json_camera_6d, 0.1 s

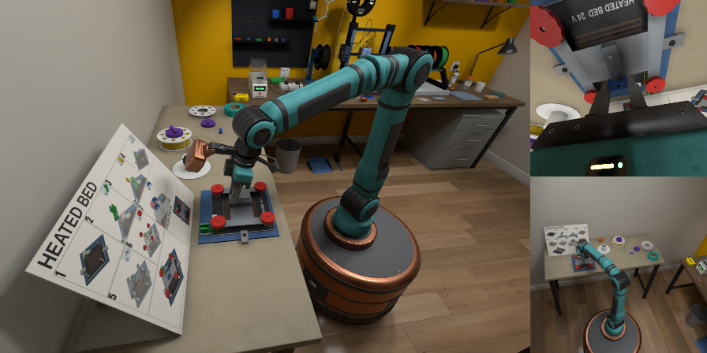R -94 55 727, -29 78 55, 16 60 -78, 30. Camera 563, 6 -79 -61
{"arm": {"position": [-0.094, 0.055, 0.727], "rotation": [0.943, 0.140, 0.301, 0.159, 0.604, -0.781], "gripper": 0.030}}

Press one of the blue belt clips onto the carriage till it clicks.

{"arm": {"position": [-0.094, 0.060, 0.731], "rotation": [0.943, 0.138, 0.303, 0.163, 0.604, -0.781], "gripper": 0.020}}
